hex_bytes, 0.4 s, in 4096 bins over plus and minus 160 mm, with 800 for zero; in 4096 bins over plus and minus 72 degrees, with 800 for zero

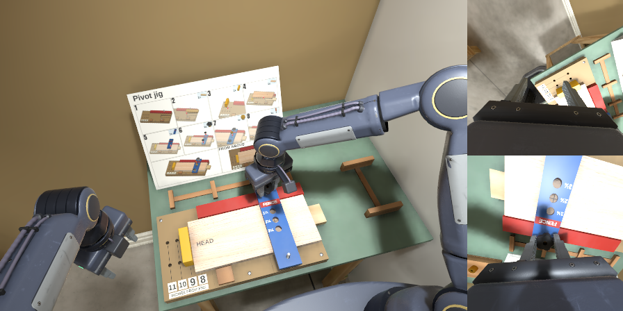R 61 719 393, 1 100 0, -86 1 -51, 33. L -267 633 192, 0 100 0, 38 0 92, 73. Base. Camera 1673, -3 82 57, 100 4 0

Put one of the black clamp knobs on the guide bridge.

8067F9886800800800FFF80080080080080080056D800800800
